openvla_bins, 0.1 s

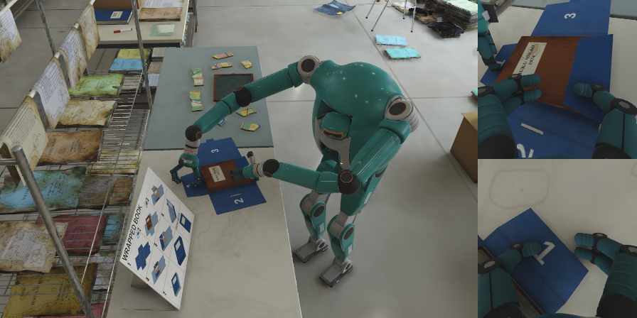R -236 115 1843, -19 95 23, -93 -25 27, 46, tips 0 -32 130, 12 31 131, -12 32 130. L -3 64 1840, -56 12 82, 81 -14 57, 46, tips 0 32 130, 12 -31 130, -12 -31 131. Base. Camera 1277, -1 -77 -64

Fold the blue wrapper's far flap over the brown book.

131 127 128 128 128 128 94 128 128 128 128 128 128 128 128 128 128 128 128 128 128 128 99 128 128 128 128 128 128 128 128 128 128 128 128
